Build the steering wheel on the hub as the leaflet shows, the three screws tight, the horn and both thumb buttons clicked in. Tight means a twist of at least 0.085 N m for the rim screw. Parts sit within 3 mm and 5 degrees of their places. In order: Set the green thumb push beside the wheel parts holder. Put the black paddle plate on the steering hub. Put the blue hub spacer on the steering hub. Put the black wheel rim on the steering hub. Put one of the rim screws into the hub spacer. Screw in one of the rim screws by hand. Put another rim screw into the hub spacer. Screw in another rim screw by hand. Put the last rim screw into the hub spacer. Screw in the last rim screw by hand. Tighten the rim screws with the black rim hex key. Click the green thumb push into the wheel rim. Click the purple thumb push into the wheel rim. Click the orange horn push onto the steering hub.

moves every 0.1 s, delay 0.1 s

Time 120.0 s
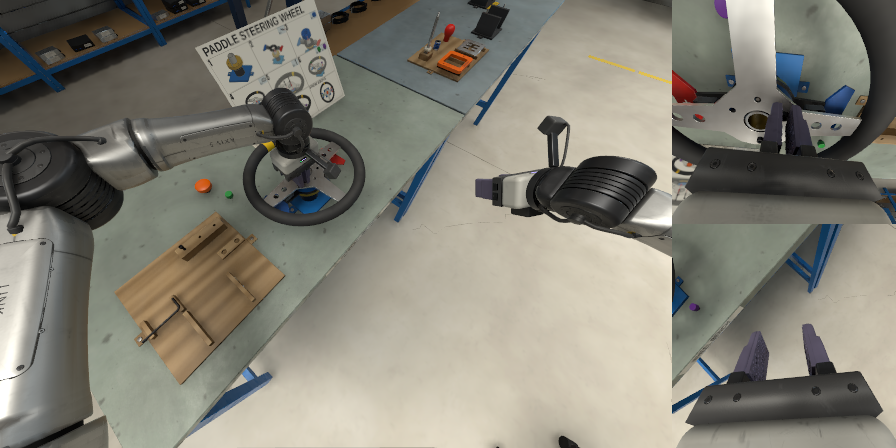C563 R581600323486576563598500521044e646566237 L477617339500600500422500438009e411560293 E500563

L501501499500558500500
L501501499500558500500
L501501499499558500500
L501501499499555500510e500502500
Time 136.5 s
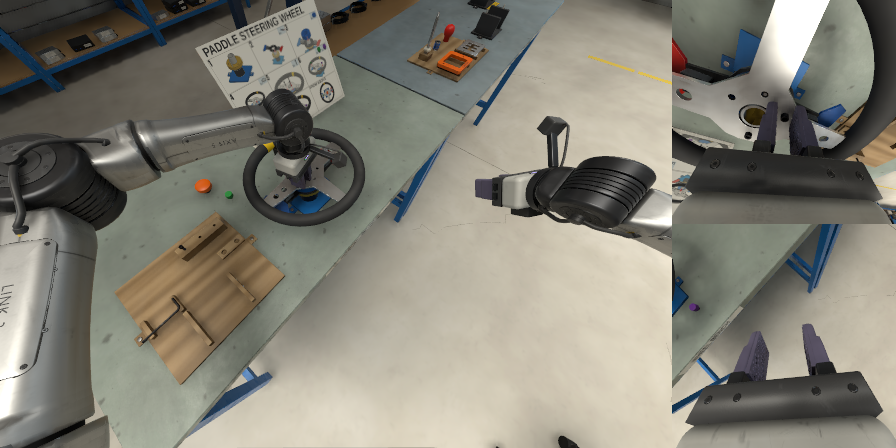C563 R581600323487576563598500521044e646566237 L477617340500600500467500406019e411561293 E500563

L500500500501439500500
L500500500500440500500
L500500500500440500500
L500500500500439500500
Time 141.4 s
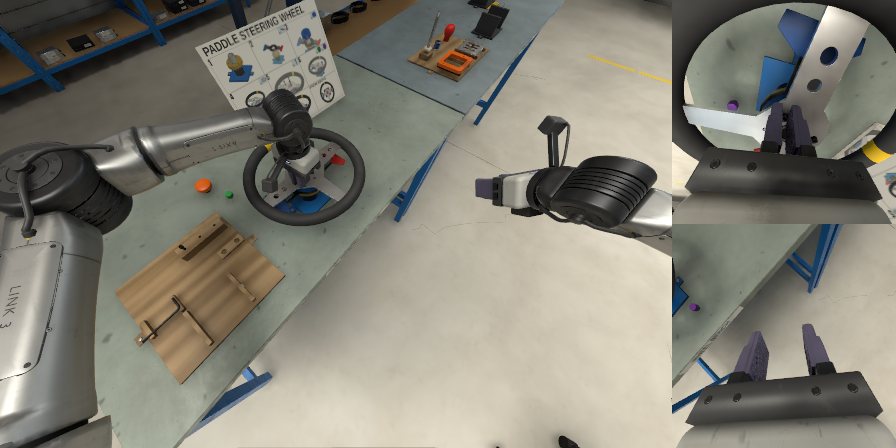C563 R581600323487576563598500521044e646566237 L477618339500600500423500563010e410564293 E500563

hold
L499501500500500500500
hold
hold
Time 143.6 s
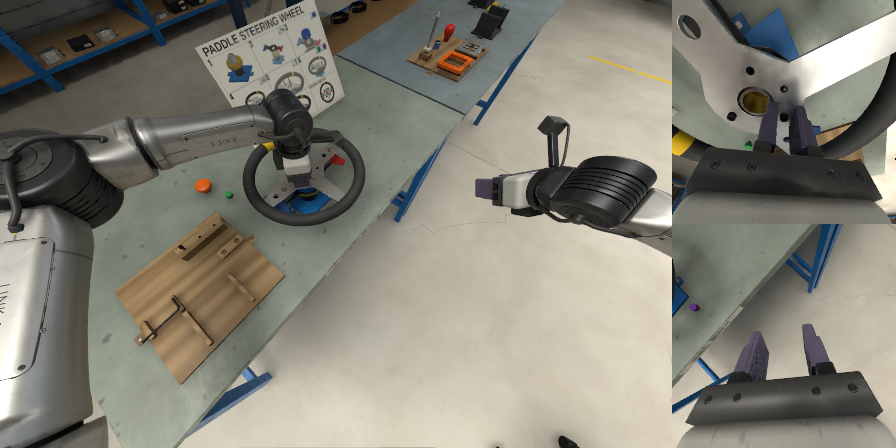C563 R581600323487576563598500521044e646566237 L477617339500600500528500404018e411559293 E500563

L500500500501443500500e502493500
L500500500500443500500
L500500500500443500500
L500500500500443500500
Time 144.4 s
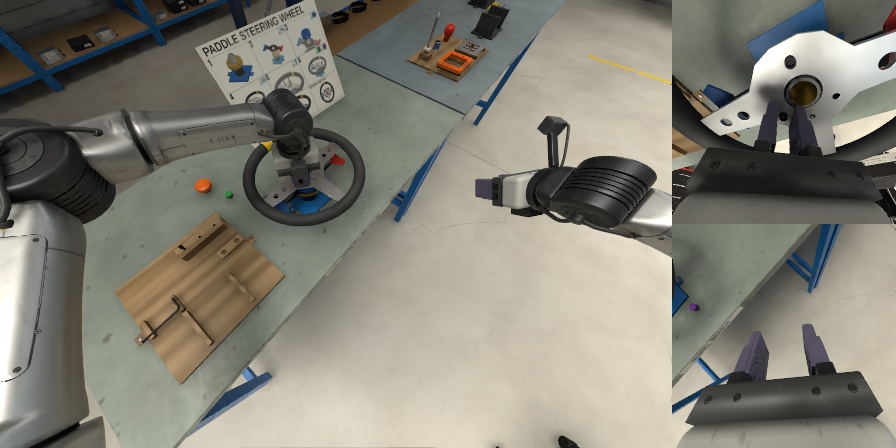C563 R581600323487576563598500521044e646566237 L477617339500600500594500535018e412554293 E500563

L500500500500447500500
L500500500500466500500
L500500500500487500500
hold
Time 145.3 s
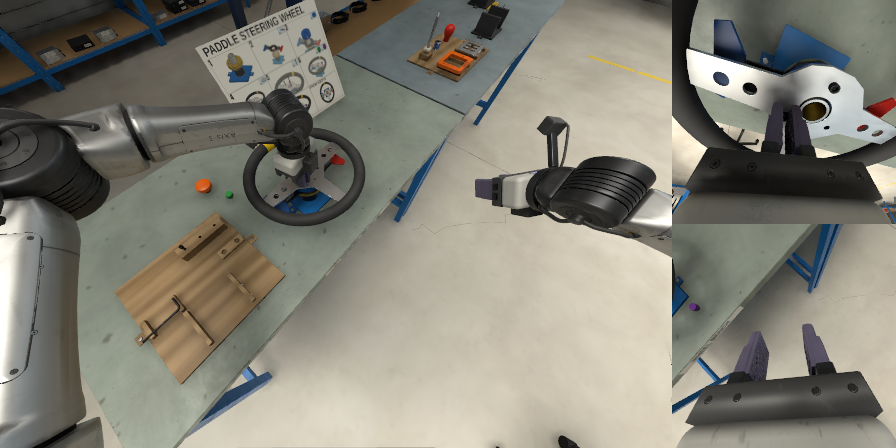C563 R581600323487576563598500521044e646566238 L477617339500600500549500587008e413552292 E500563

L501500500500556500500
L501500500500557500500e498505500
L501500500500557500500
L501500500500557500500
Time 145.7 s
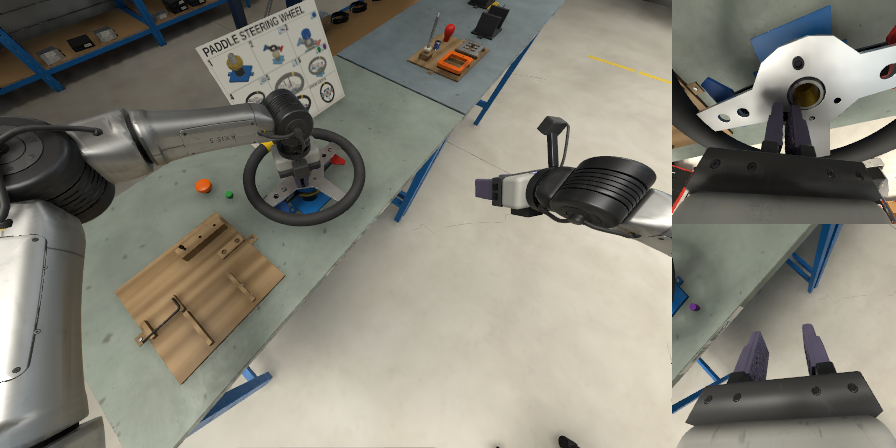C563 R581600323487576563598500521044e646566237 L477617339500600500597500525008e412555293 E500563

L501500500500557499500
L501501500500557499500e498504500
L501501500500557500500
L501501500500558500500
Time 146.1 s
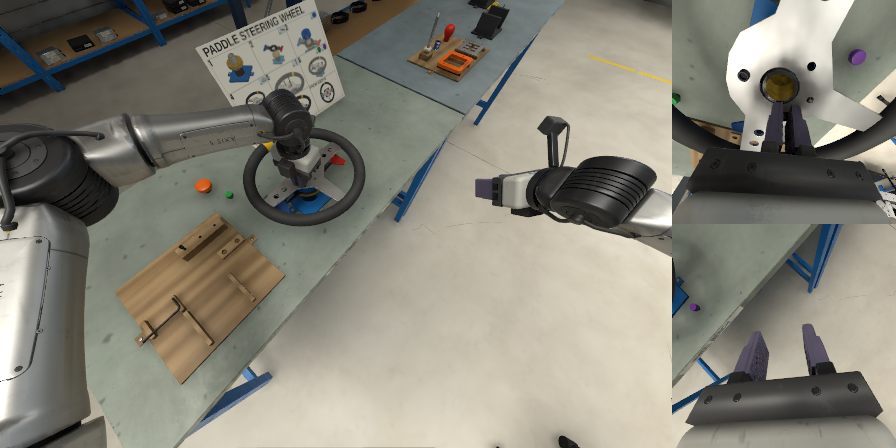C563 R581600323487576563598500521044e646566237 L477618339500600500584500446008e412557293 E500563

L501501500500558500500
L501501500500557500500
L501501500500557500500
L501501500500557500500
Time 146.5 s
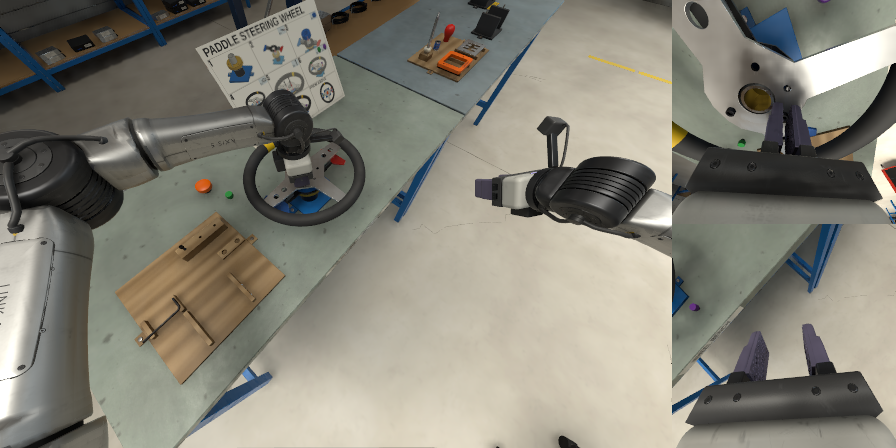C563 R581600323487576563598500521044e646566237 L477618339500600500517500401008e411559293 E500563

L501501500500557500500e500501500
L501501500499557500500
L501501500499557500500
L501501500500558500500
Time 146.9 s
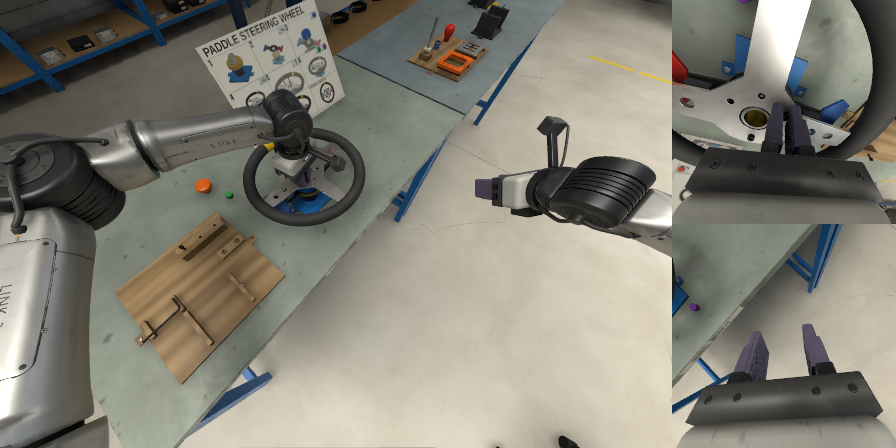C563 R581600323487576563598500521044e646566237 L477618339500600500439500421008e411560293 E500563

L501501500500558500500
L501501500500558500500
L501501501500558500500
L501501500500558500500
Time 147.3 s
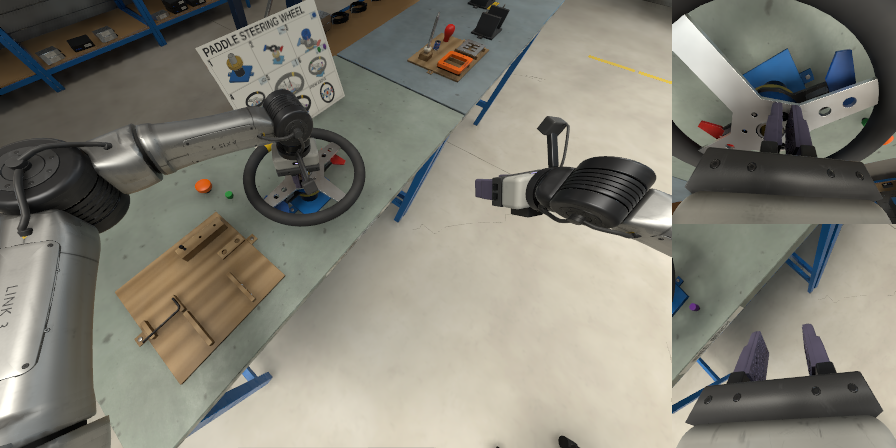C563 R581600323487576563598500521044e646566237 L477618339500600500400500491009e411562293 E500563

L501501500500557500500e500501500
L501501500500553500510
L501501500500535500500
hold
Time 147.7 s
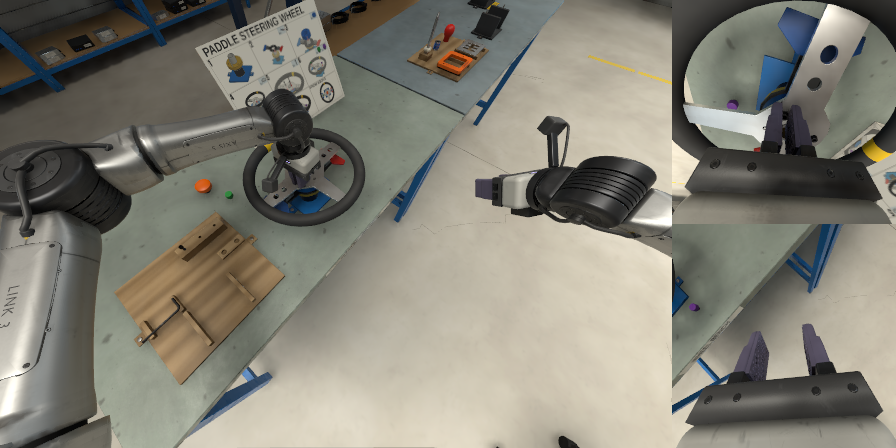C563 R581600323487576563598500521044e646566237 L477617340500600500422500563009e410563293 E500563

L500501499500503500500
hold
hold
hold
hold
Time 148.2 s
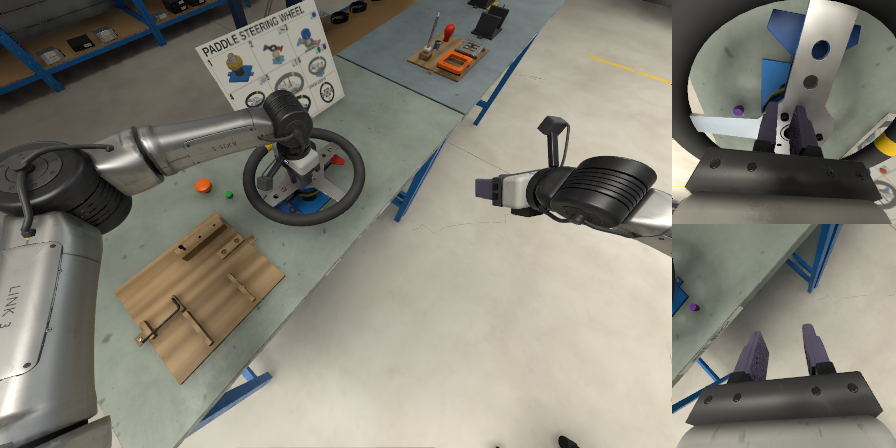C563 R581600323487576563598500521044e646566237 L477618339500600500426500567018e410564293 E500563

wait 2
L500493500
L499487500500499500504
L494485497500495500500
L487488493500489500500
L476491488500481500500
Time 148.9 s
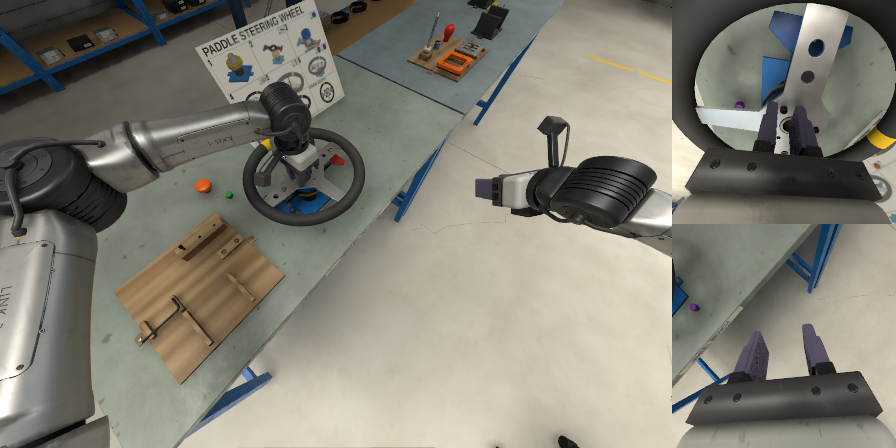C563 R581600323487576563598500521044e646566237 L477614339500600500424500565018e409562292 E500563

L466493483500473500500
L457494479499466500500e458492478
L453494476499462500500e456492474
L451495475500460500500e455493470
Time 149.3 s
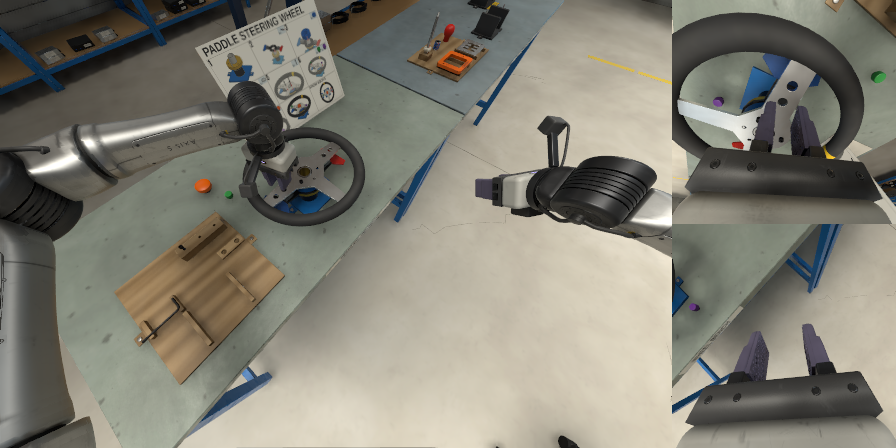C563 R581600323486576563598500521044e646566237 L464610332500600500406500534022e396559286 E500563

L451497474500460500500
L450500474499460500500
L450503474499459500500
L451508475499459500500
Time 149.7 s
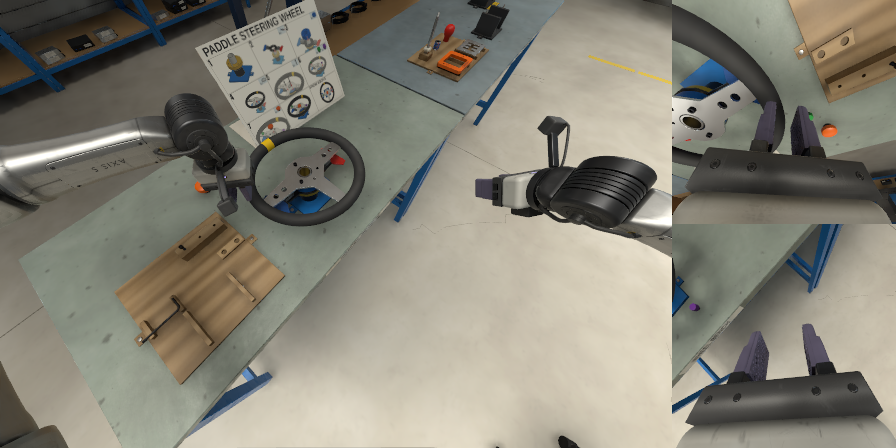C563 R581600323486576563598500521044e646566237 L443609322500600500403500477022e378557273 E500563

L452512475500460500500
L453516475500461500500
L453517476499462500500e472508458
L455517477499463500500
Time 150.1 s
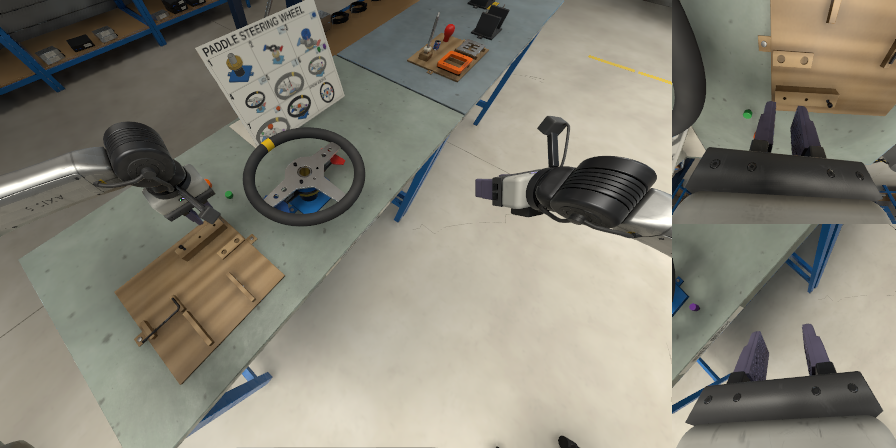C563 R581600323486576563598500521044e646566237 L423613311500600501432501427022e363561256 E500563

L458516478500465500500
L467517483500472501500
L478519488500481501500
L490521495500491500500
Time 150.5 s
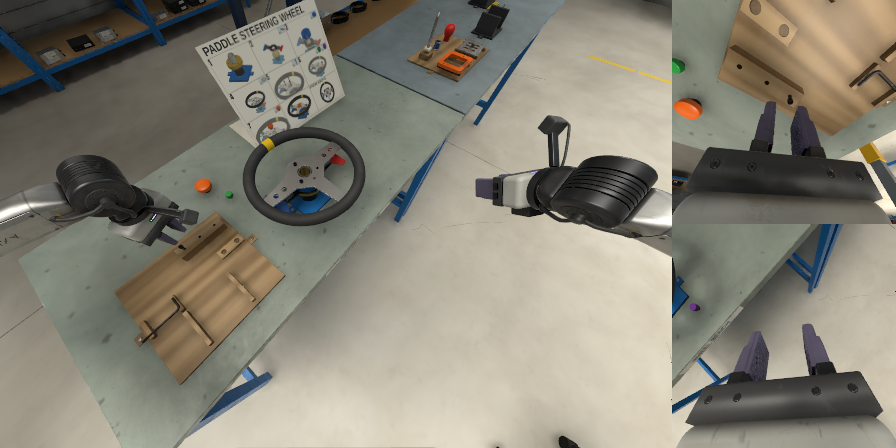C563 R581600323486576563598500521044e646566238 L406620302500600500474500403022e354565239 E500563

L496520499
L500513500
hold
L500500500
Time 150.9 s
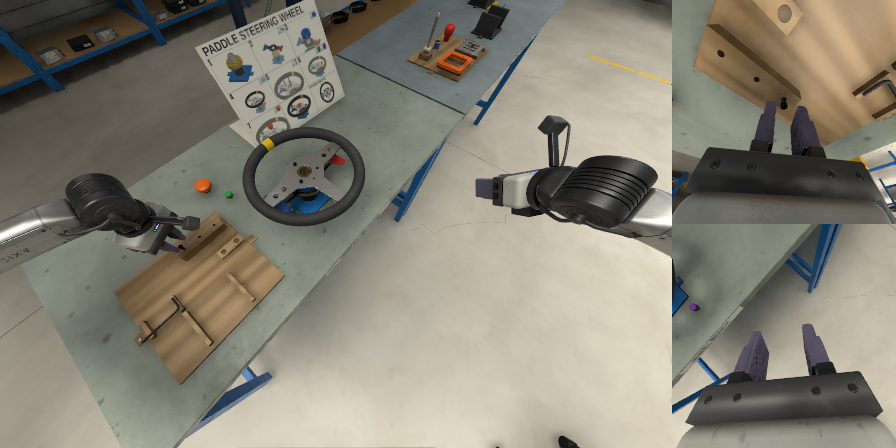C563 R581600323487576563598500521044e646566237 L403628301500600500482500402022e353568237 E500563

hold
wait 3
L500506500
L500512501
L500513500
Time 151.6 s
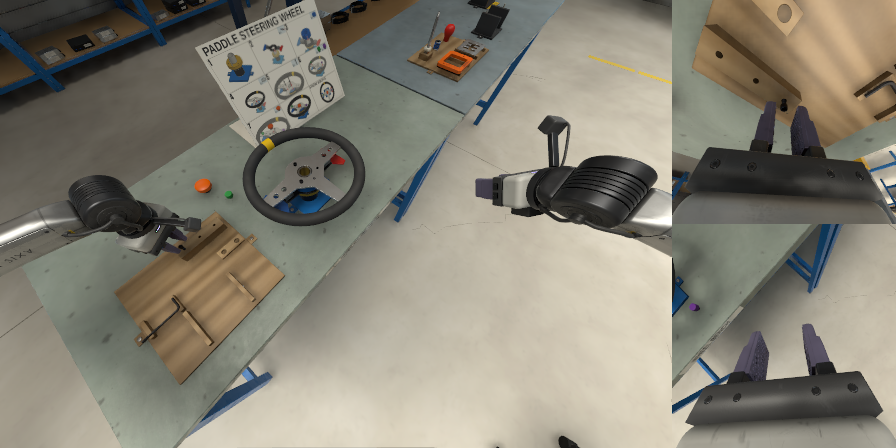C563 R581600323487576563598500521044e646566237 L403629301500600500482500402022e353568237 E500563

L500509500
L500506500
hold
L500501500
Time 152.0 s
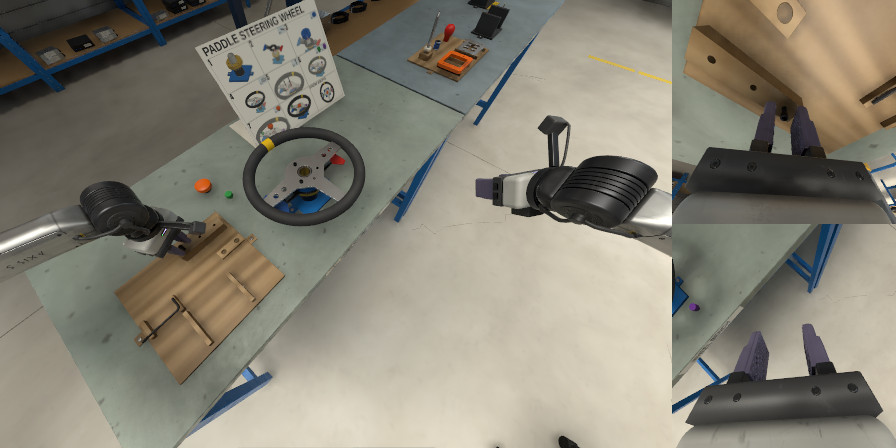C563 R581600323487576563598500521044e646566237 L403633301500600500482500402022e353569238 E500563

L499500500500500500478
hold
L500500500
hold
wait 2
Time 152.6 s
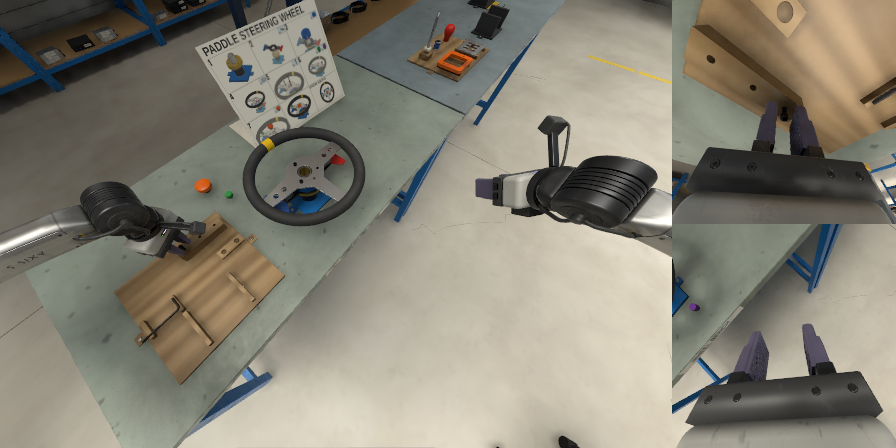C563 R581600323487576563598500521044e646566237 L403633301500600500482500402015e353569238 E500563

hold
hold
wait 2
L500485500
L501470500500499500500
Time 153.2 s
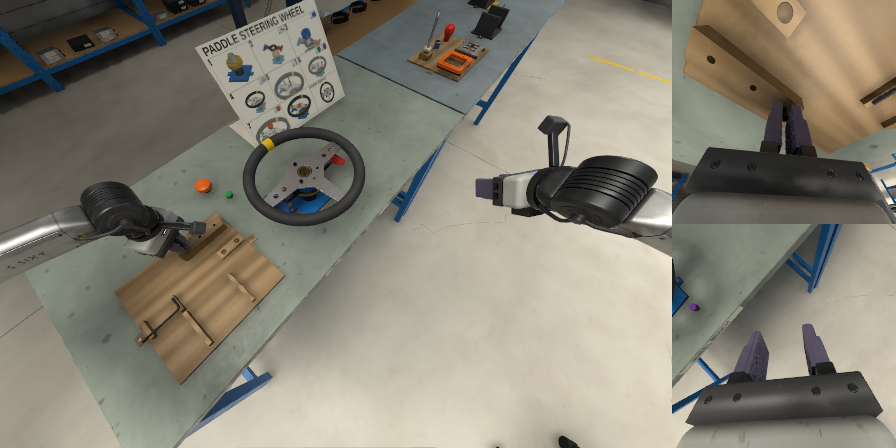C563 R581600323487576563598500521044e646566237 L403633301500600500482500402009e353569238 E500563

L506460504500492500500e502486503
L514460509499483500500
L525466516499470500500
L534476520500460500500
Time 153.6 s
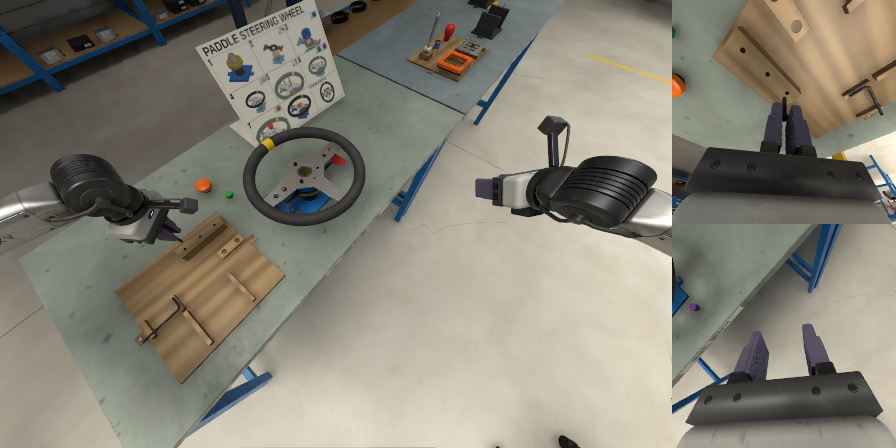C563 R581600323487576563598500521044e646566237 L407617303500600500499500400009e354565240 E500563

L538480523500455500500
L539481523500454500500e524484538
L539481523500453500500e526482536
L539481523501453500500
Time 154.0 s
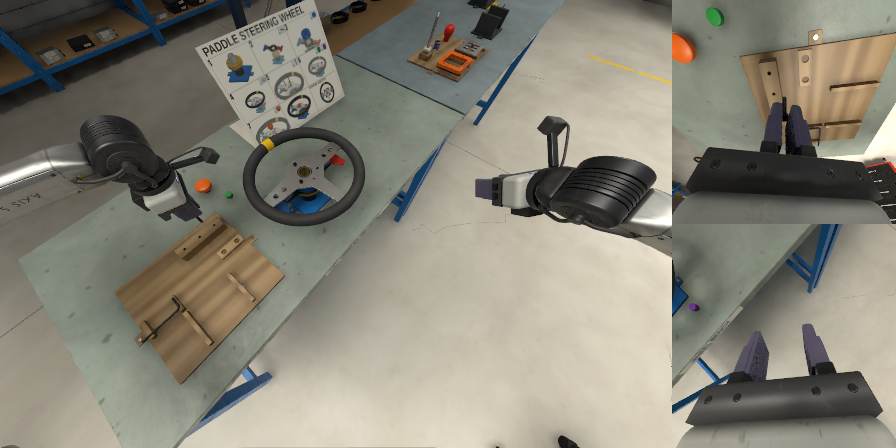C563 R581600323487576563598500521044e646566237 L422609313500600499559499419009e362559254 E500563

L538481523500453500500
L538481523500453500500
L539485523500453500500
L539489523501454500500e534487528
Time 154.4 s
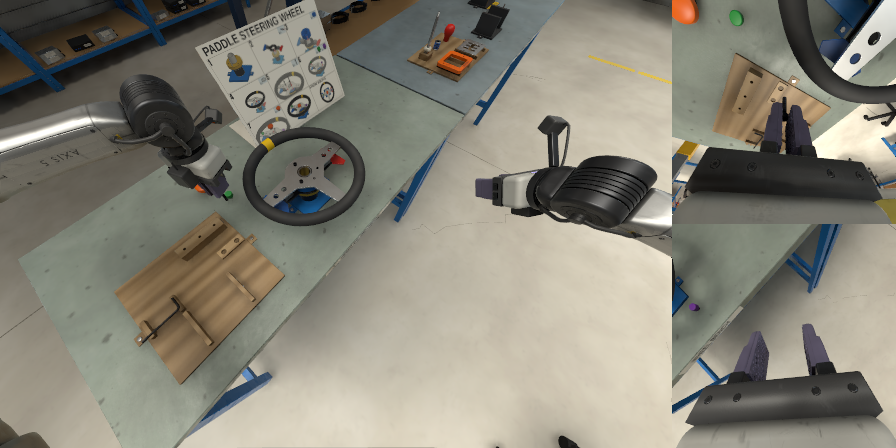C563 R581600323487576563598500521044e646566237 L438600322500600499597500475009e374553268 E500563

L539494523501454500500e535488526
L538497523500453500500e537490525
L539501523500453500500e539492524
L539503523500453500500
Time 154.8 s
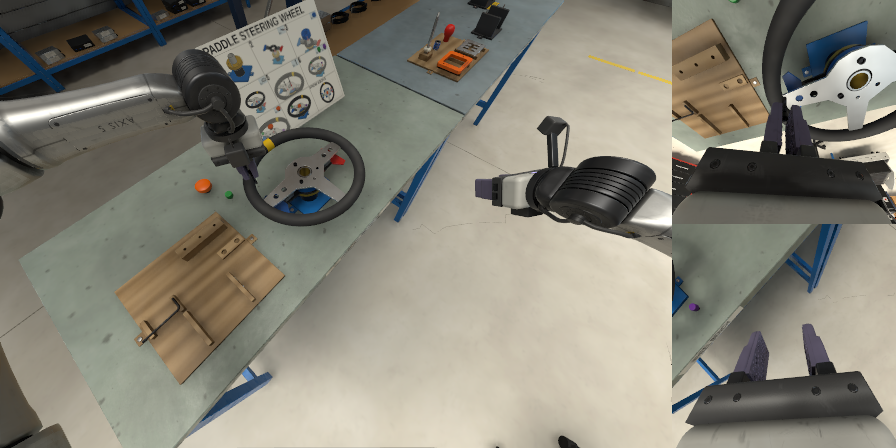C563 R581600323487576563598500521044e646566238 L455598332500600499591500541009e389548280 E500563

L539504523501453500500
L539505523501454500500
L539505523500454500500
L539505523500454500500
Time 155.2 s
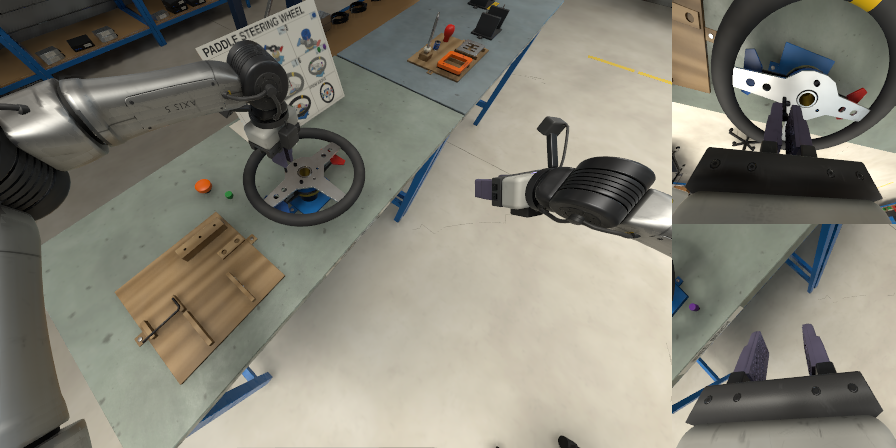C563 R581600323487576563598500521044e646566238 L471600342500600500546500589009e406547289 E500563

L538505522500456500500
L533507519501460500500
L521513512501474500500
L509517506500488500500
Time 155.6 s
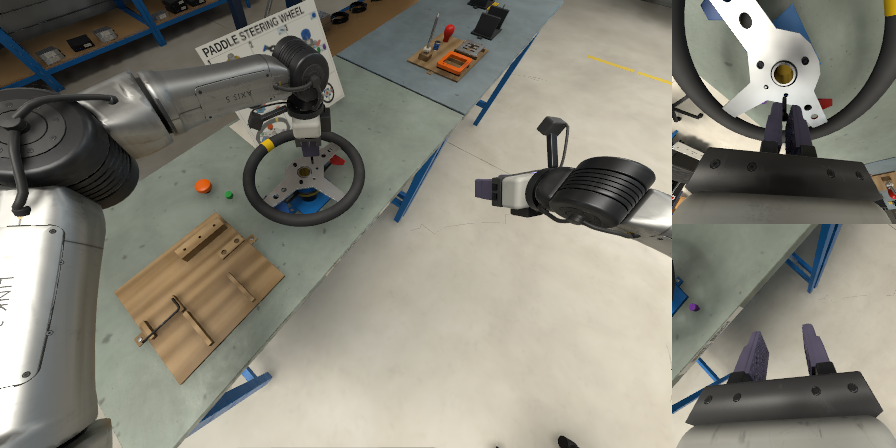C563 R581600323487576563598500521044e646566237 L486603350500600500488500599009e425548294 E500563

L502513502
L500505500
hold
hold
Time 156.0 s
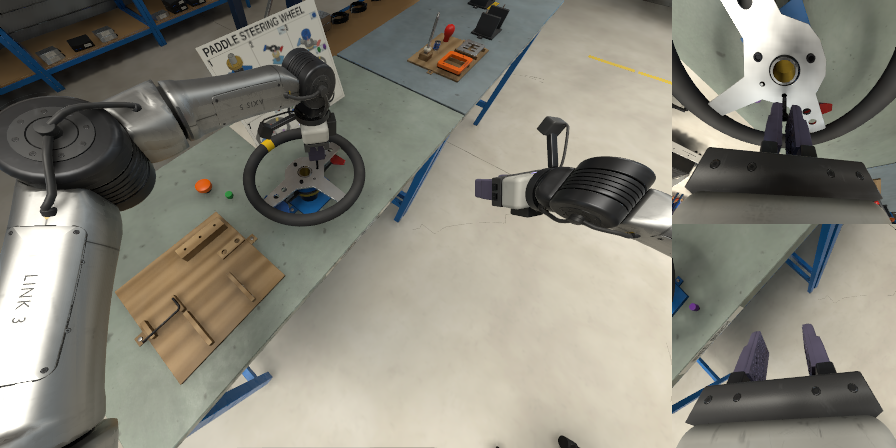C563 R581600323487576563598500521044e646566237 L487607351500600499482501598009e428551296 E500563

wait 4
L500502500
L500504500
L500506499
L500506499
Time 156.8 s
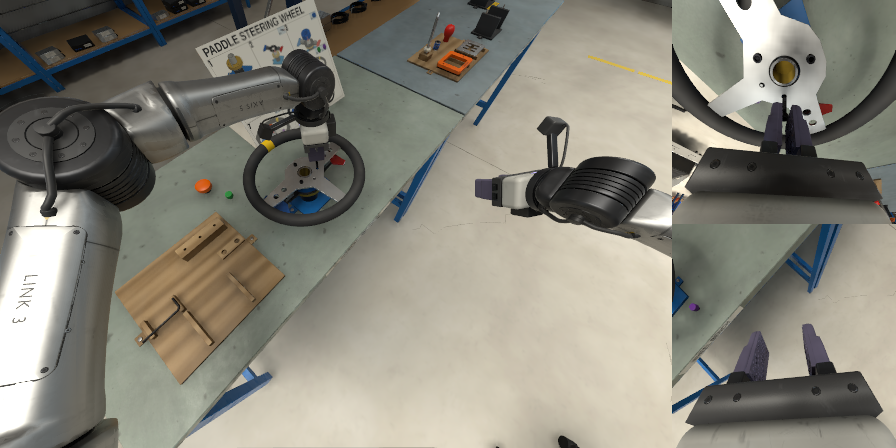C563 R581600323487576563598500521044e646566237 L487608351500600499483501598009e428552296 E500563

L500506500
L500505500
L500505500
L500506500
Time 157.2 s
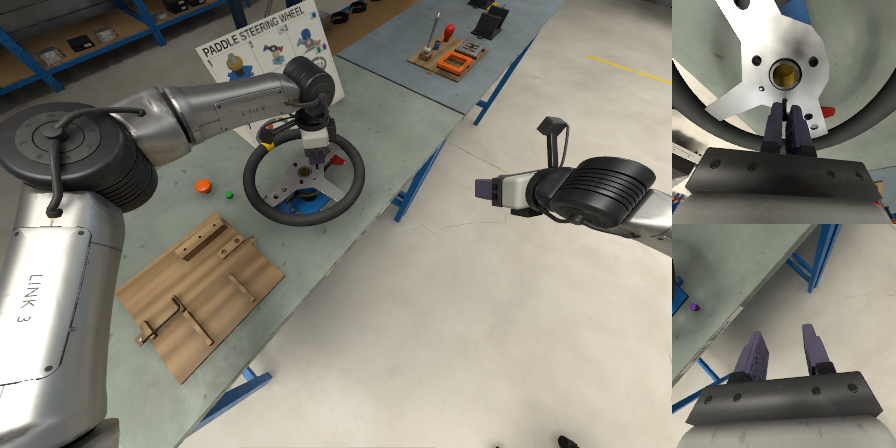C563 R581600323487576563598500521044e646566237 L487610351500600499483501598009e428553296 E500563

L500506500
L500506500
L500506500
L500506500
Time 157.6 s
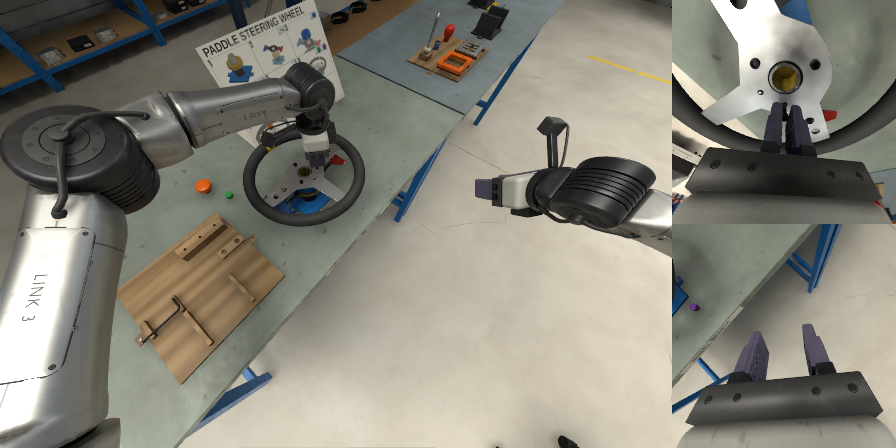C563 R581600323487576563598500521044e646566237 L487613351500600499483501598009e428554296 E500563

L500506500
L500506500
L500506500
L500505500
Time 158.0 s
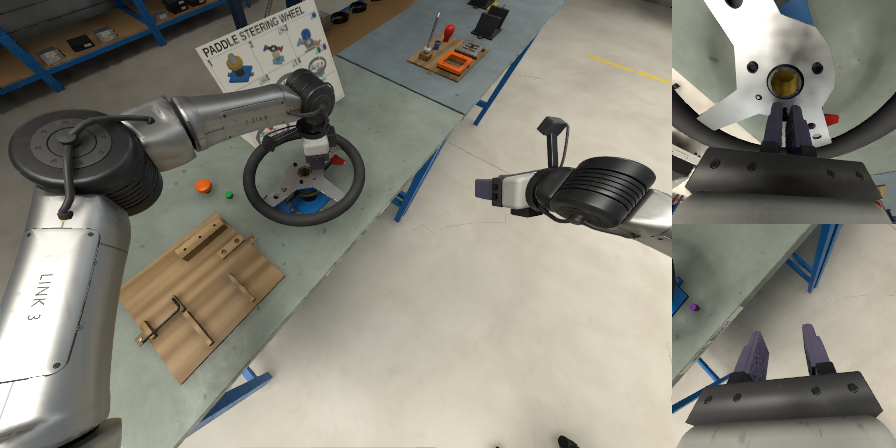C563 R581600323487576563598500521044e646566237 L487616351500600499483501598009e428555296 E500563

L500506500
L500506500
hold
L500500500
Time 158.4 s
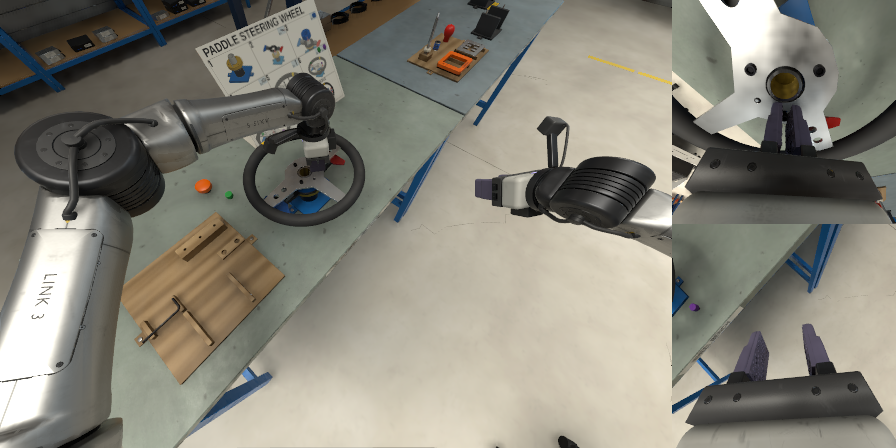C563 R581600323487576563598500521044e646566237 L487617351500600499483501598009e428556296 E500563

hold
hold
hold
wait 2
L500500500501523500500
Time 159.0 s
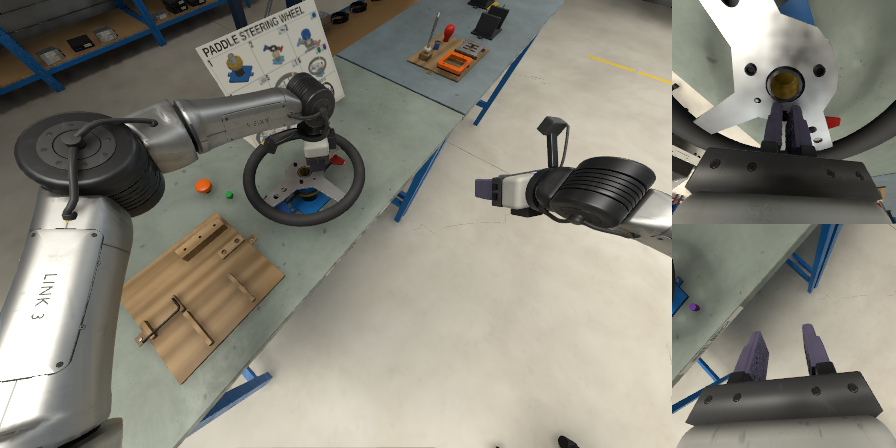C563 R581600323487576563598500521044e646566237 L487617351500600499483501598009e428556296 E500563

L500500500501547500500
L500500500500558500500
L500500500500558500500
L500500500500558500500
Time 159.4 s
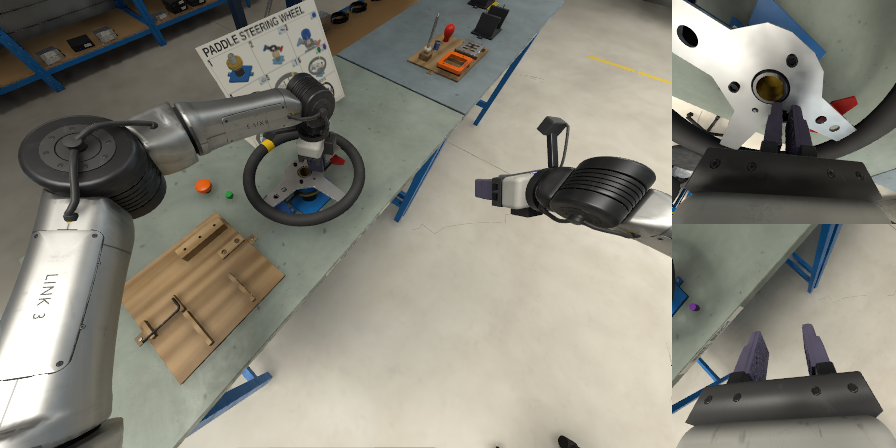C563 R581600323487576563598500521044e646566237 L487617351500600500535500594009e427558297 E500563

L500500500500558500500
L500500501500558500500
L500500501500558500500
L500500501500558500500
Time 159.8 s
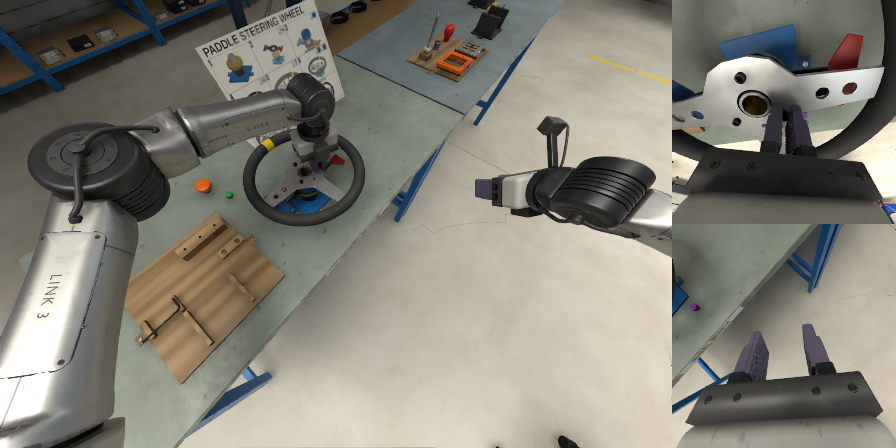C563 R581600323487576563598500521044e646566238 L487617351500600500593500536009e427560297 E500563

L500500501500558500500
L500500501500558499500
L500500501500558499500
L500500501500558500500
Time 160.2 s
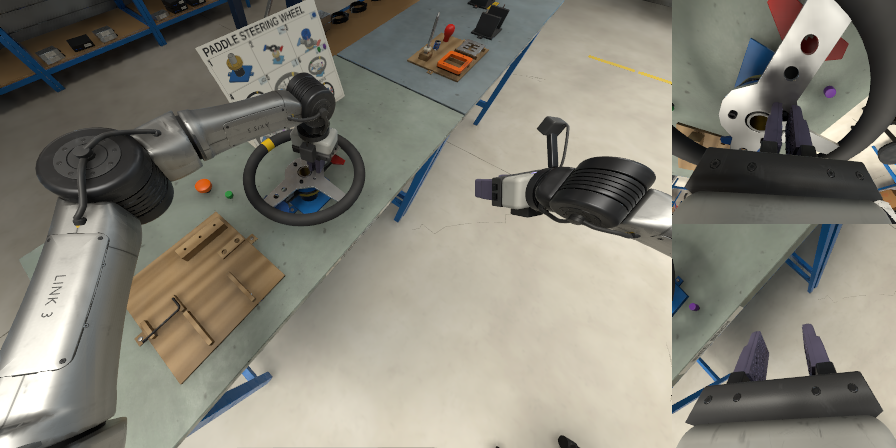C563 R581600323487576563598500521044e646566238 L487617351500600500589500455009e426562297 E500563

L500500501500558500500e499500499
L501500501500559500500
L501500500500559500500
L501500500500558499500
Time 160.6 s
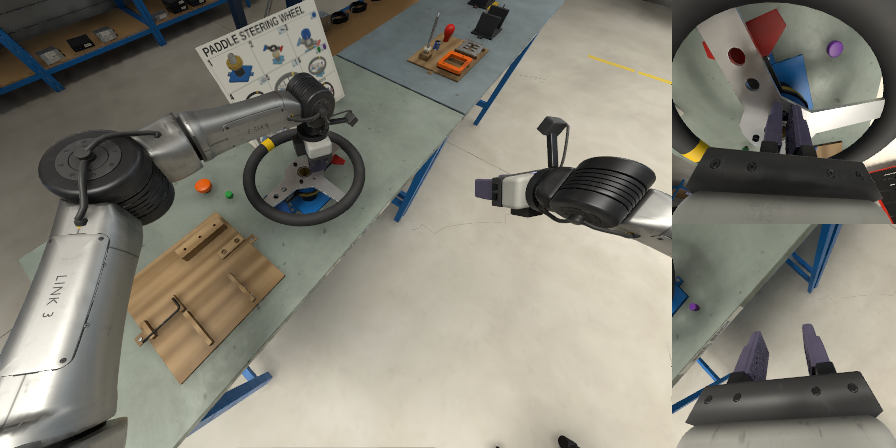C563 R581600323487576563598500521044e646566238 L487617351500600500526500403009e426563297 E500563

L501500500500558499500
L501501500500558500500
L501501500500558500500
L501501500500558500500
